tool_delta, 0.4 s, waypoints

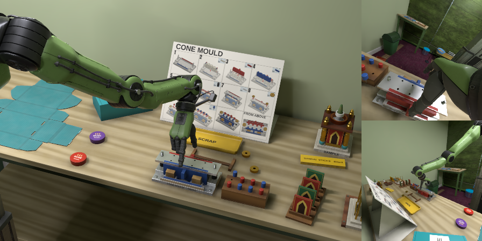R 30 1081 1354, 13 98 -12, -40 -6 -92, 71, tips 15 -12 123, 15 105 124, 6 43 74, -10 40 66. Base. Camera 1180, 0 57 82, 100 -1 0

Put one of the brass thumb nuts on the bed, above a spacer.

R521489496507494486472t500519496i500479493m500500500r500500499 B500500500
